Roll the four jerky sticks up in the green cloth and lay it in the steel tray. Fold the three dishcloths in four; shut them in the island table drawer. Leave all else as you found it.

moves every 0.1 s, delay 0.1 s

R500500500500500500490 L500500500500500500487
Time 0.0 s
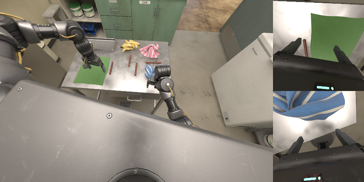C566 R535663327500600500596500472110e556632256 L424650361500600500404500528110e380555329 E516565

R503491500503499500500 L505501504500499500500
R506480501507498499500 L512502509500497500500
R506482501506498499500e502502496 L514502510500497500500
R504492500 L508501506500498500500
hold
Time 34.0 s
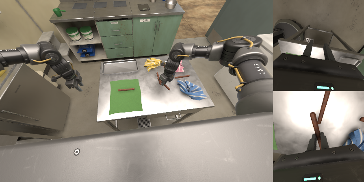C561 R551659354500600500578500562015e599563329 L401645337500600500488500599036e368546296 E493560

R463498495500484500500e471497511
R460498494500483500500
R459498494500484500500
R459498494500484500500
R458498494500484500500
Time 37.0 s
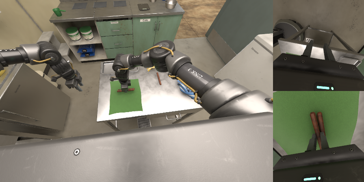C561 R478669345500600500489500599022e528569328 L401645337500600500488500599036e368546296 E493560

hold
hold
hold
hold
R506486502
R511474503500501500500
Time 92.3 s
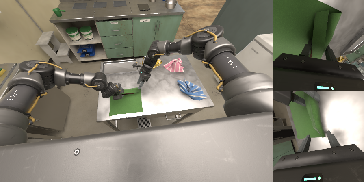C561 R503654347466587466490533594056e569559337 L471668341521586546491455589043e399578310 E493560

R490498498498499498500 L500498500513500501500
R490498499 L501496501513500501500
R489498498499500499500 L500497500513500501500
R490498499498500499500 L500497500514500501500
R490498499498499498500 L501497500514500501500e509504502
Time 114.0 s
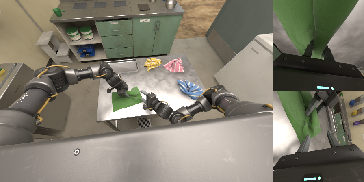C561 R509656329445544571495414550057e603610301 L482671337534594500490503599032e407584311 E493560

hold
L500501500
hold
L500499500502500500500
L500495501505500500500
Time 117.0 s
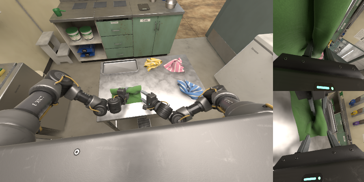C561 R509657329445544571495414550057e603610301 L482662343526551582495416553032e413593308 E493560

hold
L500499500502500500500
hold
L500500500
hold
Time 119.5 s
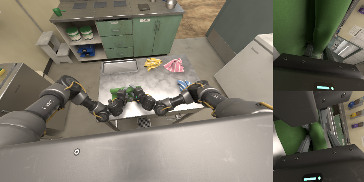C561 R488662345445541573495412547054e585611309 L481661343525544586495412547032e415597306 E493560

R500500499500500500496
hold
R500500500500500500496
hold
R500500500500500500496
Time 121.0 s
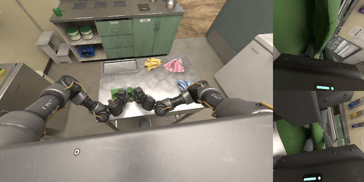C561 R488662345445542573495412547029e585611309 L481661343525544586495412547028e415597306 E493560

R500500500500500500496
L500500500500500500500
R500500500500500500496 L500500500500500500496
hold
R500500500500500500496 L500500499500500500496
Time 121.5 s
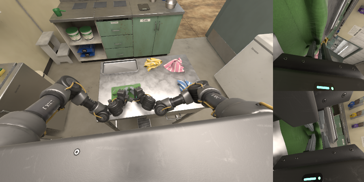C561 R488662345445542573495412547021e585611309 L481661343525544586495411546021e415597306 E493560

hold
R500500500500500500496 L500500500500500500496
hold
R500500500500500500497 L500500500500500500497
hold
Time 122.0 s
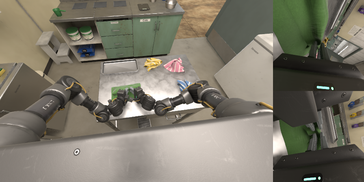C561 R488662345445542573495412547010e585611309 L481661343525544586495411546010e415597306 E493560

R500500500500500500497 L500500500500500500497
hold
R500501499500500500497 L500501500500500500497
L500500500
hold
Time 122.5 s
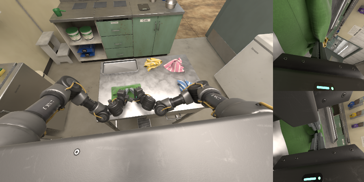C561 R488662345445541573495412547002e584611309 L481661343525544586495411546002e415597306 E493560

hold
hold
R500500500500500500506 L500500500500500500506
hold
hold
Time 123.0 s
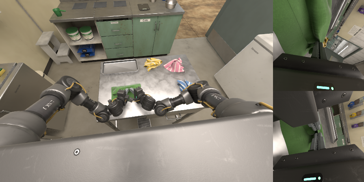C561 R488662345445541573495412547002e584611309 L481661343525544586495411546002e415597306 E493560

hold
hold
hold
R505497495499500500533 L498497494499500500533e494503497
R510493490498500500540 L496494488498500500540e489507493
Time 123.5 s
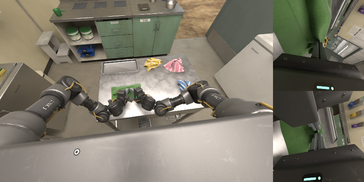C561 R488661344445542573495412547016e585611309 L481661343525544586495412547016e415598306 E493560

R512492489497500500529 L494492486497500500529e487507492
R510492491497500500519 L494492490496500500519e486502494
R508494496493501498500 L493494494492499500500e477492497
R507495499489502496504 L493495498489499499504e466485497
R506494501488502496500 L492495499488498499500e459485493
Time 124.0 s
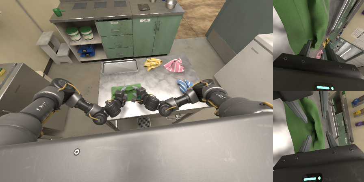C561 R493658341447550568494417556053e591606311 L478658338525553581494417556053e404596303 E493560

R505495500488502497500 L493496499488499500500e458494484
R504495500489502497504 L495495498489499500504e460505475
R505496500490502497500e506478514 L495495499490499500500e467516469
R504496500491501497500e503479513 L495496499490500500500e478524467
R504496501491501497504 L493497500490500500504e490529467
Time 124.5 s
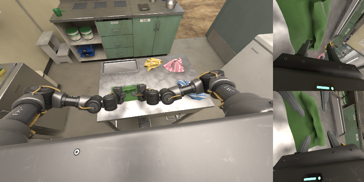C561 R496655341452564560492429570057e595596318 L476655338523567570493429570057e388600292 E493560

R504497501491501497500 L492497501490500500500e502530474
R504498500490502497500e493485512 L492498501491499501500e512523486
R504498500490502496504 L492498501491499501504e517512500
R504499501488502496500 L492499501489499501500e520501513
R504501502487502495504 L491500501486499501504e518489523
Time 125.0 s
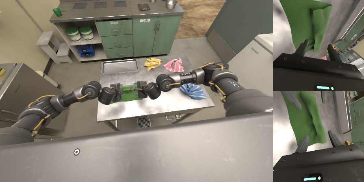C561 R497654341457576550491442581065e592589323 L472654338522578558492442581065e392609286 E493560

R504502502485502494500 L491501502484498501500e513477529
R504503501485502493504 L492501502484499501504e507470530
R503502501485502493500 L492502502484499502500e503469528
R503502502486502493504 L492502501485500502504e502470524
R503502504486501493500 L492501502485499501500e502470521
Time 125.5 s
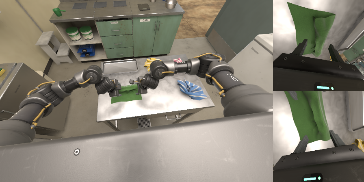C561 R499655342468590530490465593077e583580329 L467655339520591536491465593077e395596299 E493560

R503502504485501493504 L492502503485499501504e502473518
R502502504485501493500 L492502504485500501500e504474517
R501503504486501493504 L492502503485500501504e506476515
R501503505486501493500 L493502504485499501500e508477515
R501502505486501494500 L493503504485499501500e510478514
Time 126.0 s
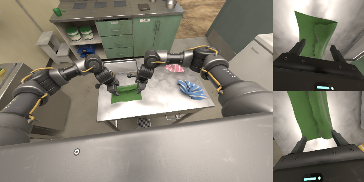C561 R500656345479598506489491599085e573575333 L463656341518598511490491599085e398584307 E493560

R501502503491501496500 L495502503490500500500e508485510
R500500502496501498500 L498500501495500500500
hold
hold
hold
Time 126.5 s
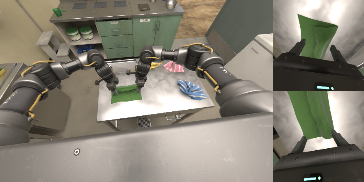C561 R500657346483598498490500599085e569574334 L462657342517599501489500599085e400580310 E493560

R488504510498500501497 L505504511498500499497e509493506
R477508519496500502500 L510508520496500497500e518487512
R474511519494499502500 L512511522495500496500e523491512
R479512514495500502500 L510512517495500497497
R486514506497500501497 L508513508
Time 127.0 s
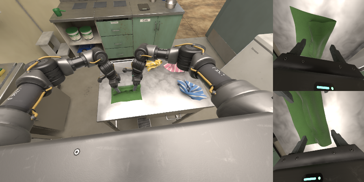C561 R492661352480598491489507599082e557575333 L466661349521598495490508599079e408576314 E493560

R492516500 L507516501499500499497
R496518497500500500497 L506519498
R497519498 L504519498
R498517499 L502516499
R499512499 L502511500
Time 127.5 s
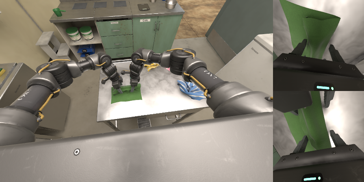C561 R489669352480597489489509599076e551580331 L468669349522597494490509599076e413581314 E493560

R499506499 L501506499
hold
hold
R500500500500500500497 L500500500501500500497
R500500500
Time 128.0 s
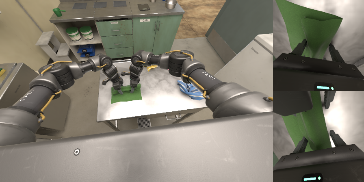C561 R489671352480597490489508599076e551581331 L469671349522597494490508599076e413582313 E493560

L500500500500500500500
R500499499500500500497 L500499500500500500497
hold
R500500500500500500497 L501500500500500500497
L500500500
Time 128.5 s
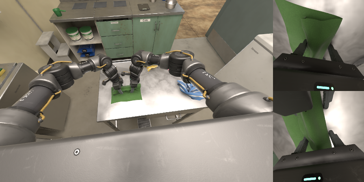C561 R489671352480597490489508599067e551581331 L469671349522597494490508599067e413582313 E493560

R500500500500500500497 L500500500500500500497
hold
R500500500500500500497 L500500500500500500497
hold
R500500500500500500497 L500500499500500500497
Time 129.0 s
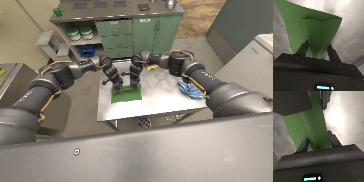C561 R488671352480597489489509599061e551581331 L469671349522597494490508599061e413582313 E493560

hold
R500499500500500500497 L500499500500500500497
hold
R500500500500500500497 L501500500500500500497
hold
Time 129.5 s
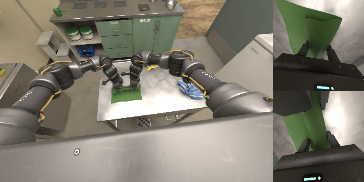C561 R489671352480597489489509599052e551581331 L469671349522597494490508599052e413582313 E493560

R500500499500500500497 L500500500500500500497
hold
R500500500500500500497 L500499500500500500497
R500500500
R500500500500500500497 L500500500500500500497
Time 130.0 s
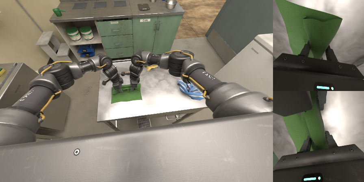C561 R488671352480597489489509599046e551581331 L469671349522597494490508599046e413582313 E493560

hold
R500500500500500500497 L500500499500500500497
hold
R500499500500500500497 L500500500500500500497
hold
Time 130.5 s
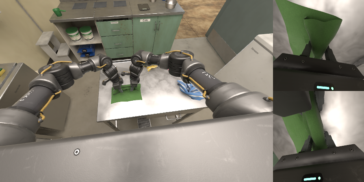C561 R489671352480597489489509599037e551581331 L469671349522597494490508599037e413582313 E493560

R500500500500500500497 L500500500500500500497
hold
R500500499500500500497 L500500500500500500497
hold
hold
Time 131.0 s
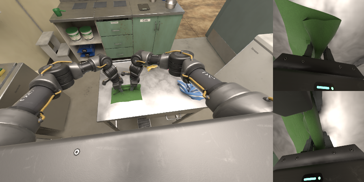C561 R489671352480597489489509599031e551581331 L469671349522597494490508599031e413582313 E493560

hold
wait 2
R500501500 L500500499500500500503
R500501500500500500497 L500501499500500500497
R500501500500500500508
hold
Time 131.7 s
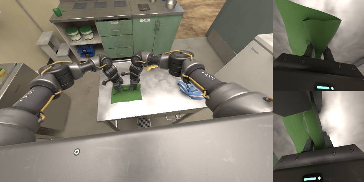C561 R488671352480597489489509599030e551581331 L469671349522597494489508599031e413583313 E493560

R500501500500500500508 L500500500499500501508
L500500499499500501497
hold
hold
hold
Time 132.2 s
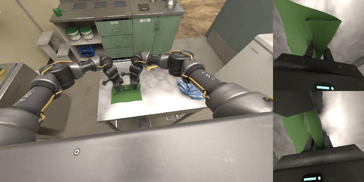C561 R488671352480597489489509599029e550581331 L469671349521598494489508599029e414582313 E493560

hold
hold
hold
R500501502507501501500e511499502 L500501500505501500500
R500501502513501501500 L500501500511501500500
R500500502516501502500 L500500499514501501500
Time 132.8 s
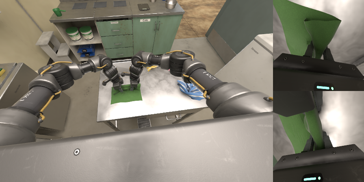C561 R488672352479598497489501599029e554581331 L469671349521598501489501599029e410583312 E493560

R500500501516501502500 L500500499515501501500
R500499502516501502500 L500500499515501501500
R500499502515501501500 L500499500515501501500
R500499502516500501500 L500498500515501501500
R500498502516500502500 L500498499515501501500
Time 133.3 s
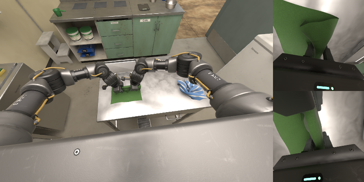C561 R488671352477595522489475596029e562583331 L469671350518595527490475596029e401587308 E493560

R500498501516501502500 L501498499515501501500e488505493
R500498501516501502500 L500499500515500502500
R500498501516500502500 L500498501515500502500
R500498501515500502500 L499499501515500501500
R500499501515500502500e504504498 L499499501515500501500
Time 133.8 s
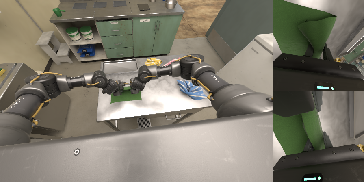C561 R488669353474585547491450586029e566586329 L469669350517585550491450586028e396590304 E493560

R500499500516500502508 L499498500515500502497
R500499500516500502500 L500498500515500502496
R500499499515500502500 L500499501515500501508
R500499499515500502508 L501499500515500501508
R500500499516500502500 L500499500516500502500
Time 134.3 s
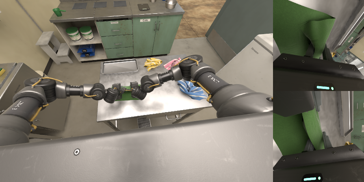C561 R488668352472569567493429570027e565586330 L469668350515570570493430571026e394591302 E493560

R500500500516500502500 L500499501516500502500
R500500501514500501500 L499499502514500501500e533493518
R500500502509500501500 L499499503509500501500
L499500502
hold
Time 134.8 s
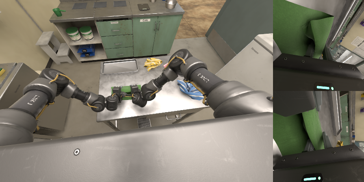C561 R488667352471554579495417556027e553580331 L469667350513555582494418556026e405587309 E493560

hold
hold
hold
hold
hold
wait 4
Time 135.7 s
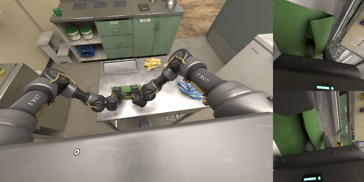C561 R488667352471554579495417555027e553580331 L469667350513555582494418556026e405587309 E493560

hold
R500501500500500500508
hold
R500501501500500500510 L499500500500500500510
R500499502500500500505 L499499502500500500505e497503497
R500498503500500500516 L499497504500500500516e494504495
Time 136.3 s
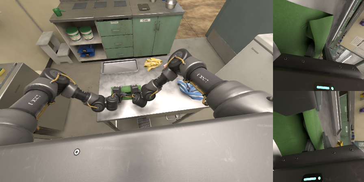C561 R488667352471554579495417555026e553580331 L469667350513555582494418556029e405587309 E493560

R499496503 L500498502e493506494
R499494501500500500518 L500495501500500500510e494503496
R502493497 L499495495e497502498
R504491492500500500519 L499492490e499500500
R506490486 L499490485e502499501
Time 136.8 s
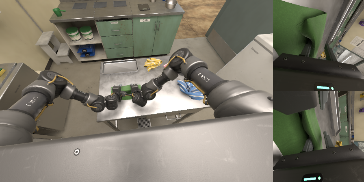C561 R489665352471554579495417555046e554579331 L468665349513555582494418556044e402589307 E493560

R506489482 L498489482500500500504e506499503
R505489484 L498489484e510499504
R504491488499500500505 L498491487499500500503e505500502
R502494494495500499500 L500494494496500500500e480505489
R500497496491500499500 L502497497492500499500e458515472
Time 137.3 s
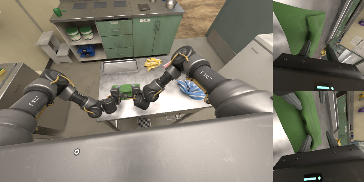C561 R491659345471555578494418556051e559579332 L467659342514556582494418557051e402589307 E493560

R499497498490500499500 L502497500490500499500
R499496500490499499500e539535481 L500496500490500499500
R499496501491499499500 L499496501490500499500
R499496503491500500504e520538474 L498496502490500499505
R500497503490500499500e510538473 L497497503490500499500e506540464
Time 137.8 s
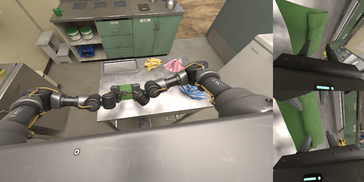C561 R491658345472569567492429570051e578598321 L468658342514569571493429570051e386605286 E493560

R500497503490500499500 L497497503490500499500
R500497503490500499503 L498498503490500499503
R500498503488500499500 L498499503488500499500e534518504
R501498504487500498500 L498499504487500500500e531501522
R500500504486500498500e478492511 L499499504485500500500e522484533
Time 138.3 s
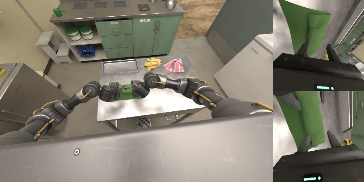C561 R491657346473581552491444582058e572611313 L467657343516581557491444582057e399617283 E493560

R500501504485500498505e484478520 L499500504485500499506e507468539
R500501503484500497500e488473523 L499500504484500499500e500461539
R500501503484500497504e490473521 L498501504484500499503e500463533
R499500503485500498500e492474518 L499501504484500499500e503468527
R500500503485500498503e492474517 L499501504484500499503e505472523
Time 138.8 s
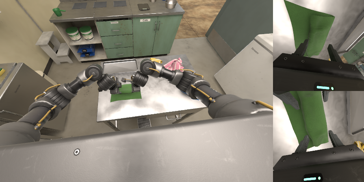C561 R491658348476593529490468594067e567599322 L467657345517592534490467594066e401601299 E493560

R500501504485500498500e491475515 L500500504484500499500e507475520
R500501505484500498503e489476514 L500501504485500498503e509477518
R499502505484500498500e487477512 L500501505485500498500e511479517
R499502505485500498503e484477511 L499502506485500498504e514479517
R499502505485500498500e481478509 L499502506485501498500e518479517
